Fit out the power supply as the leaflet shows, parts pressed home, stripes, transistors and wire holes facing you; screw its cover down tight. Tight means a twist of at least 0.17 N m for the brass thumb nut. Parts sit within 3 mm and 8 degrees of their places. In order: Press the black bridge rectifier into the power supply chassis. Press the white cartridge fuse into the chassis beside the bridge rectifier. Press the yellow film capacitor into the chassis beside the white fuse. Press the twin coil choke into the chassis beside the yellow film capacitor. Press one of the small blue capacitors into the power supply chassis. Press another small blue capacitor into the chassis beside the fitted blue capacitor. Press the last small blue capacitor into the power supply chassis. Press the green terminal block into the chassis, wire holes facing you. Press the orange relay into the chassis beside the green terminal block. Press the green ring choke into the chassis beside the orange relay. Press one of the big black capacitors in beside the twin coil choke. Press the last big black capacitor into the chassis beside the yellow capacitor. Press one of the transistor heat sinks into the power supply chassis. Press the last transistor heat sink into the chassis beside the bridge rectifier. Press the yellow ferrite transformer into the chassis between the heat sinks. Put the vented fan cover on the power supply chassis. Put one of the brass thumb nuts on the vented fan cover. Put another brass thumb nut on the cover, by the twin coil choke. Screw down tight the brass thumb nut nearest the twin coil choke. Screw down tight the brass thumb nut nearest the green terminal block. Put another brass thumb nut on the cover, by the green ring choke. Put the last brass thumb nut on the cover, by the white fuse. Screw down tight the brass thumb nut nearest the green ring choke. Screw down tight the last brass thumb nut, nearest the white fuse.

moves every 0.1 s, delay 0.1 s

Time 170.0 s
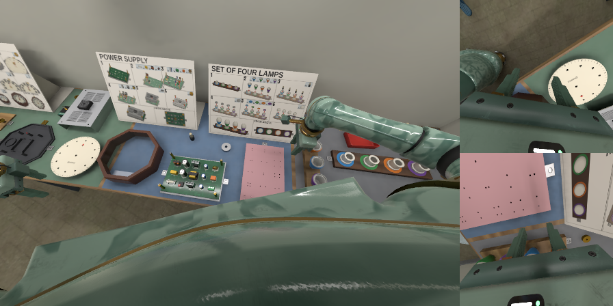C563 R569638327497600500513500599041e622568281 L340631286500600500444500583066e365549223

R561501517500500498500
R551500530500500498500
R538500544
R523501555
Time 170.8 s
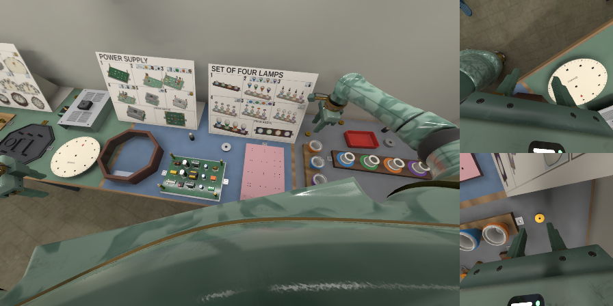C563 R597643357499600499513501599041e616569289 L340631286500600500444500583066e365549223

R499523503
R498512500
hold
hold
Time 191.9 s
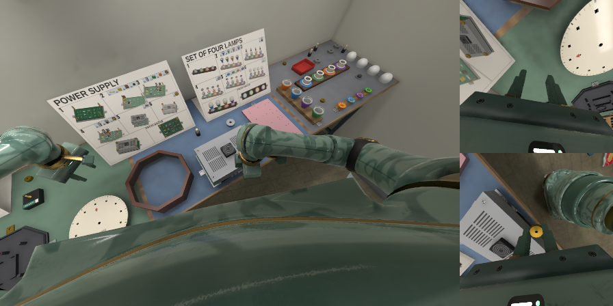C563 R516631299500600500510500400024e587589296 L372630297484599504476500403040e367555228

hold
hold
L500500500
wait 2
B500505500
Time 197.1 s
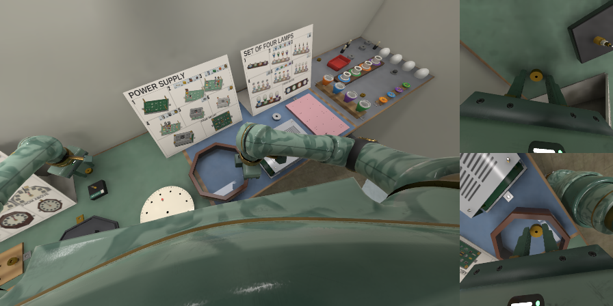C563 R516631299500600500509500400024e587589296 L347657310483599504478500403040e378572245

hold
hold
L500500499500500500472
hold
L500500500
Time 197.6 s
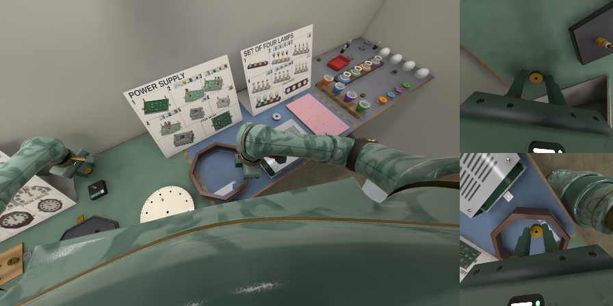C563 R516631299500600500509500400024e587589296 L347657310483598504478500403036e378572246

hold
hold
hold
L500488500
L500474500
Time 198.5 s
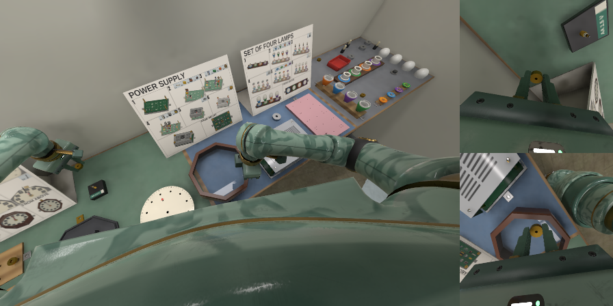C563 R516632299500600500509500400024e587589296 L347642310482598504477500403023e373565240

L552476505499503500500
L563491507499504500500
L568500508499504499500
L568501508500504499500
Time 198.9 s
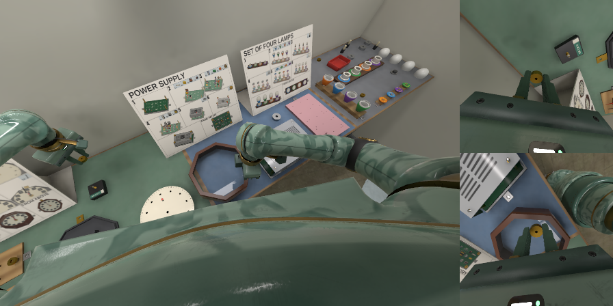C563 R516632299500600500509500400024e587589296 L366630312482598505473500404023e370561238

L568500507500504499500
L568500507500504500500
L569500507500504500500e517513528
L568500508500504500500
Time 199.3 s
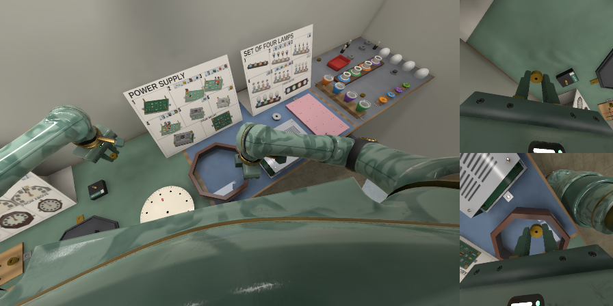C563 R516631299500600500509500400024e587589296 L394630315483598506468500405023e375567245

L567500507500504499500
L567500507499505499500
L567499507500505500500
L566500507500504500500
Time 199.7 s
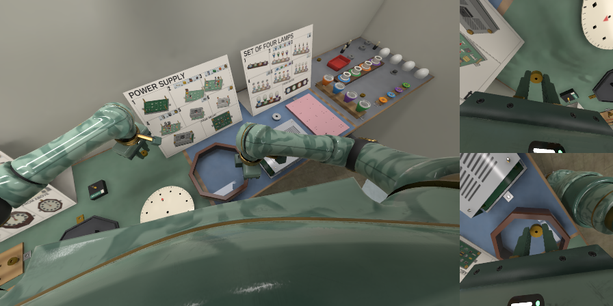C563 R516632299500600500509500400024e587589296 L422630318484598506463500407023e385573259

L561500506500504500500
L553499506500503499500
L539499504500502499500
L525500502500502500500
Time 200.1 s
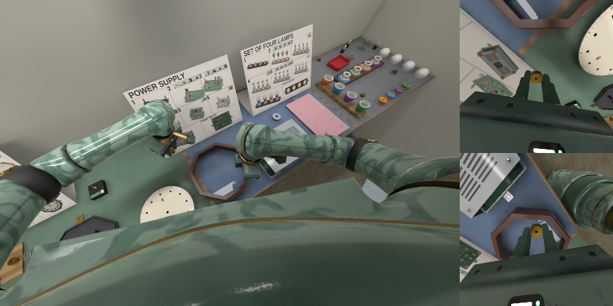C563 R516632299500600500509500400024e587589296 L447630321484598507458499409023e399577272

L513500500
hold
L500499500
hold
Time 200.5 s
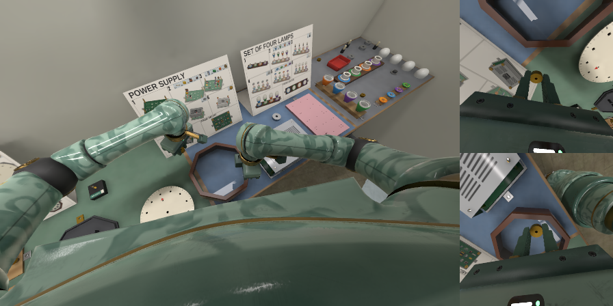C563 R516632299500600500509500400024e587589296 L454630321484598507456499410023e404577275

hold
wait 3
L499499499
hold
hold
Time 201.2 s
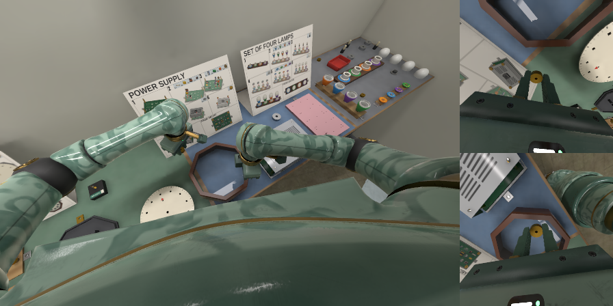C563 R516632299500600500509500400024e587589296 L454630321484598507456499410023e404577275

hold
B500499501
B500495503
B500488505
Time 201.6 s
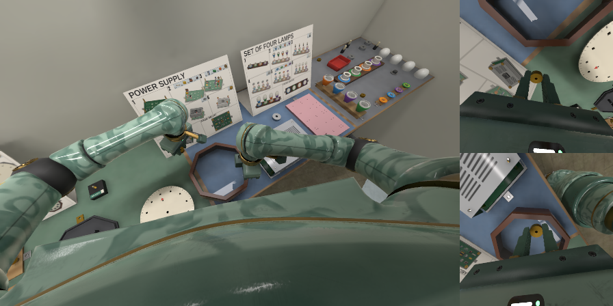C563 R516632299500600500509500400024e587589296 L454630321484598507456499410023e403577275

B499481508
B499475511
B499469514
B499463517
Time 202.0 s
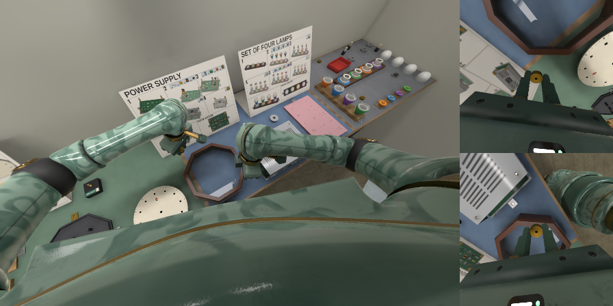C563 R516632299500600500509500400024e586589295 L454630321484598507456500410023e402577275

B499459520
B499454521
B499450523
B499447524
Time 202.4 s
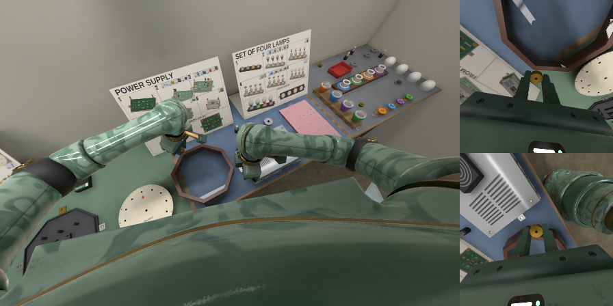C563 R516632299500600500509500400024e585589295 L454630321484598507456500410023e401577275

B499443526
L501500500 B498441527
B498441527
B499440527
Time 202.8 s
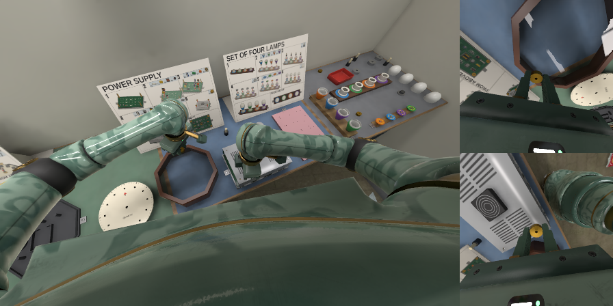C563 R516632299500600500509500400024e584589295 L454630321484598507456499410023e401577276

B499440527
B499442527
B499444526
B499446525
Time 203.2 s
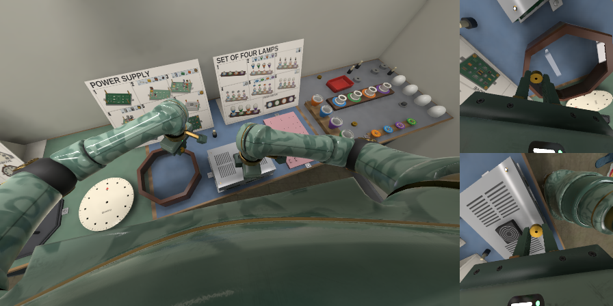C563 R516632299500600500509500400024e584589295 L454630321484598507456499410023e401577276

B499451522
B499454521
B499459519
B499464517
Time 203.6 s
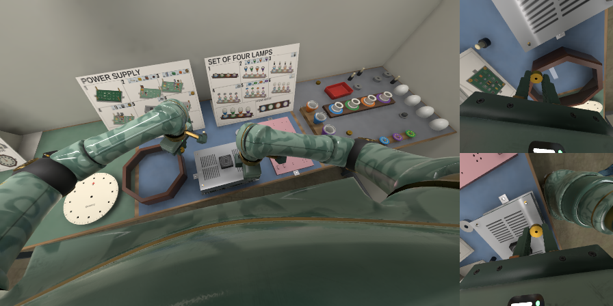C563 R515632299500600500509500400024e585589295 L454630321484598507456499410023e402577275

B499470514
B499475511
B499481508
B499489505
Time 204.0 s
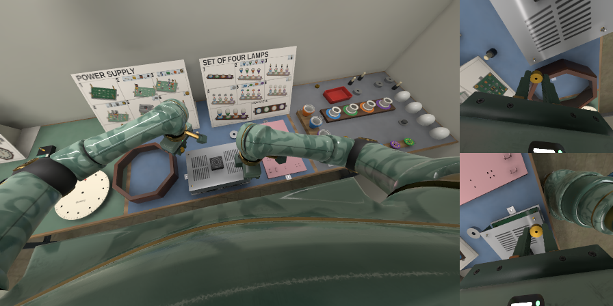C563 R516632299500600500509500400024e586589296 L454630321484598507456499410023e402577275

hold
hold
hold
hold
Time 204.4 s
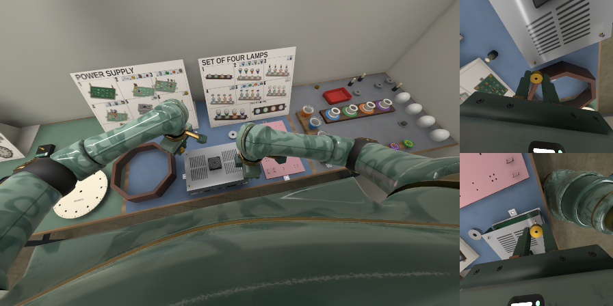C563 R516632299500600500509500400024e587589296 L454630321484598507456499410023e404577275

hold
R500504500 L502503500
R500509501 L504508500
R500514501 L506513501501500500500
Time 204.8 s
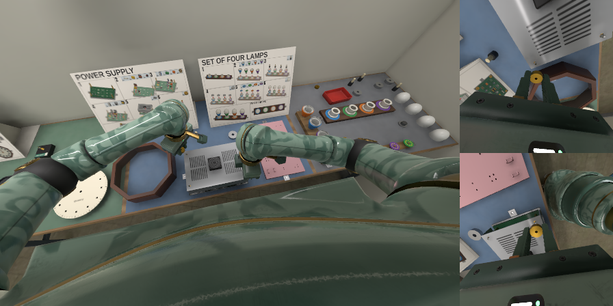C563 R516633299500600500509500400024e587589296 L454631322484598507456499410023e404577275

R500516501 L506516501
R500514501 L504514501
R500511500 L501511500
R500508500 L500508500
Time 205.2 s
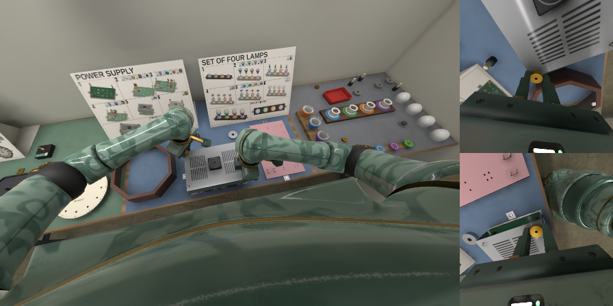C563 R516639300500600500510500400024e587592292 L456637322484598508456500410023e407581274

R500506499 L500506499
L500504499
R500501500
hold
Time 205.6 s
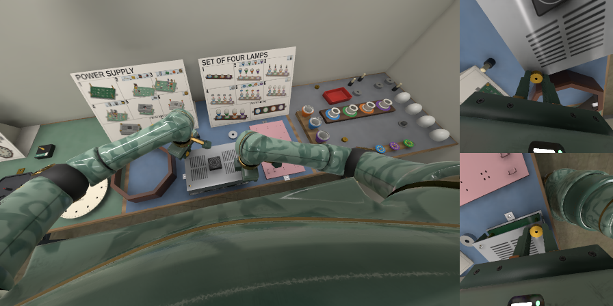C563 R515641300500600500509500400024e587593291 L456639322484598508456500410023e407582274

hold
L500500500
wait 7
L500500500500500500510
L500500500500500500509
hold
hold
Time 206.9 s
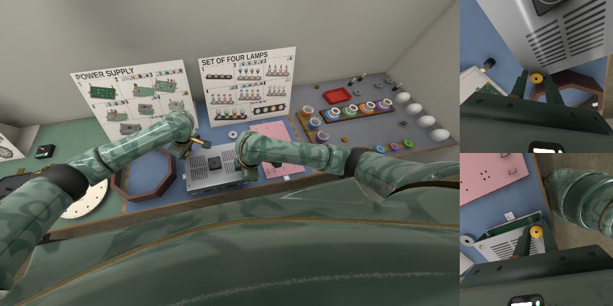C563 R515641300500600500510500400024e587593291 L456639322484598508456500410033e407582274

L500499500499500498500
L500500500495500490500
L500501500492500485481
R501501500500502500500 L499501500494501488500
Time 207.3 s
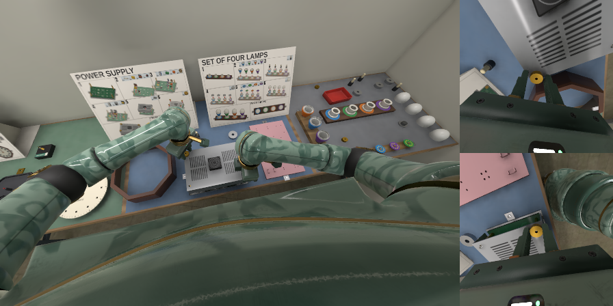C563 R515641300500600500510500400024e587593291 L456639322492600503456500410024e406582273

R501501500500506500500 L500500500498506495500
R501500500500519500500 L500500500500519499500
R501500500500533500500 L500500500500534500500
R501500500500547500500e499505493 L500500500500548500500
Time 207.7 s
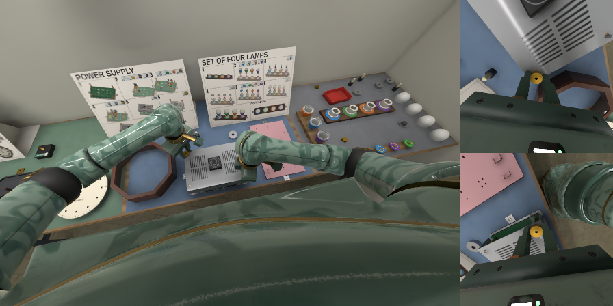C563 R516641300500600500491500400024e587593291 L456639322500600500440500420023e404582271

R501500500500557500500 L500500500500556500500
R501500500500560500500 L500500501500560500500
R501500500500560500500e498506492 L500500501499560500500
R501500500500560500500 L500500501499561500500
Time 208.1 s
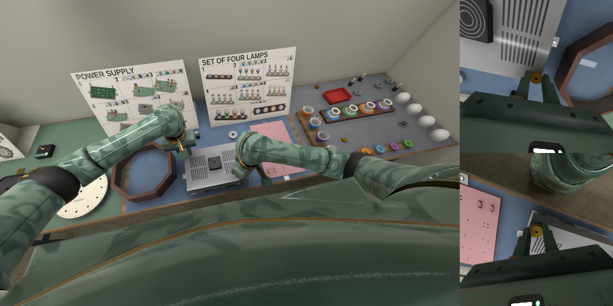C563 R516641300500600500422500437024e587594289 L456640322500600500401500488023e404581272

R501500500499560500500 L500500501500560500500
R501500500499561500500e498506491 L500501501500561499500
R501500500500561500500 L501501501500561499500
R501500500500561500500 L501501501500561500500
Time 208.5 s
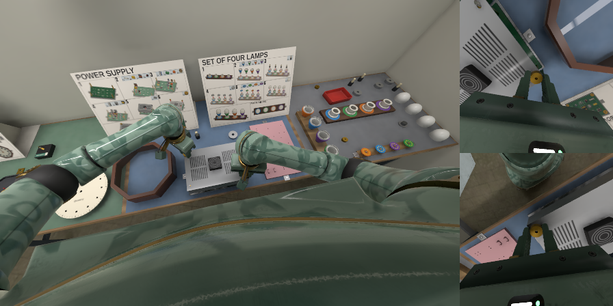C563 R516641300500600500402500519024e586597285 L456640322500600500427500568023e403580273

R501500500500560500500e497506490 L501500500500561500500
R501500500500561500500 L501501500499561500500
R501500500500560500500e496507488 L501501500499560500500e501502500
R501500500500560500500 L501501500499561500500
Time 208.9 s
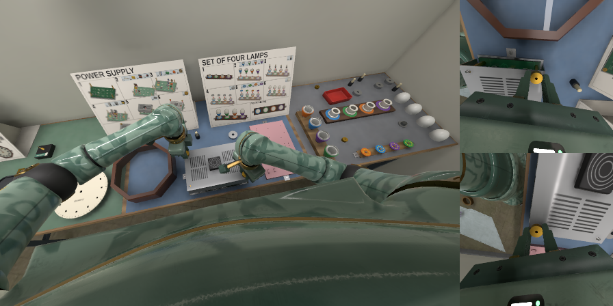C563 R516641300500600500451500587024e584599281 L456640322500600500504500600023e403579273

R501500500500561501500e496507488 L501500500499562500500
R501501500500561501500 L501501500499561500500
R501501500499560500500e494507487 L501501500499560499500
R501501500499561500500 L501501499499561499500
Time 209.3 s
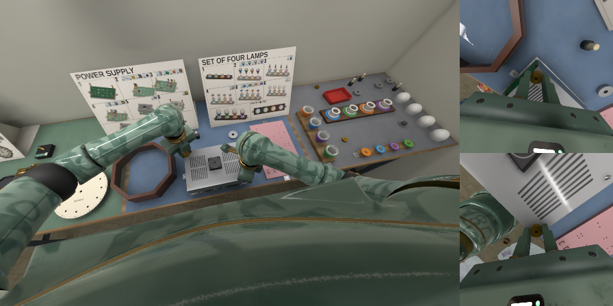C563 R515641300499600500535500594024e583602277 L456640322500600500580500560023e403579273

R501501500499561500500e493507485 L501501499500561500500
R502501500500561500500 L501501499500561500500
R502501500500560500500e491508483 L500501499499561500500
R501501500499560500500 L500501499499561500500
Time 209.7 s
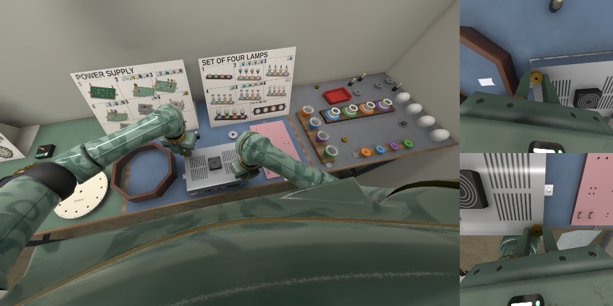C563 R516641300500600500594500533024e579605271 L456640322500600501597500477023e403579273

R501501500499558500500e487508480 L500501499499559500500
R501501500500553500500 L500501499499553500500
R502501500500542500500 L500501499499542500500
R502501500500525500500 L500501499499524500500
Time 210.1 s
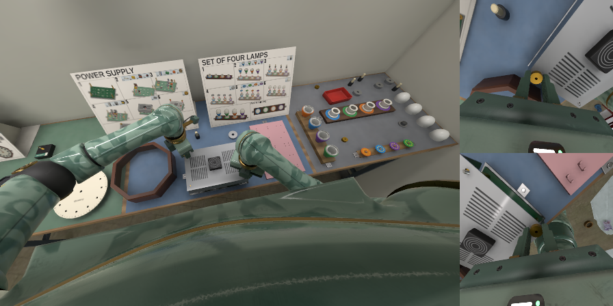C563 R515641300500600500590500456024e574608264 L456640322500600501552501415023e403578274

L499500500499509500500
hold
hold
R500500500500500500500
